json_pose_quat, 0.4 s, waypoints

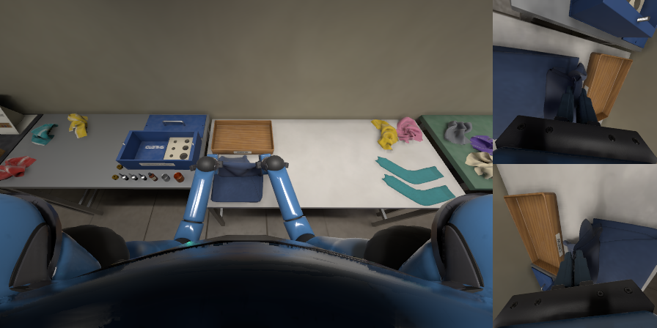R 539 -76 184, 50 17 -85, -84 -13 -52, 8. L 540 159 185, 53 0 -85, 85 0 53, 12. Base. Head 0 60. Camera 98 0 950, 50 0 -87, 0 -100 0
{"right": {"position": [0.539, -0.076, 0.184], "rotation": [0.235, -0.738, 0.617, -0.144], "gripper": 0.008}, "left": {"position": [0.540, 0.159, 0.185], "rotation": [0.195, 0.682, 0.678, 0.193], "gripper": 0.012}, "base": [0.000, 0.000, 0.000], "head": [0.001, 1.048]}

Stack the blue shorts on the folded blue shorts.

{"right": {"position": [0.444, -0.072, 0.096], "rotation": [0.322, -0.709, 0.574, -0.252], "gripper": 0.004}, "left": {"position": [0.445, 0.163, 0.096], "rotation": [0.292, 0.646, 0.642, 0.292], "gripper": 0.006}}
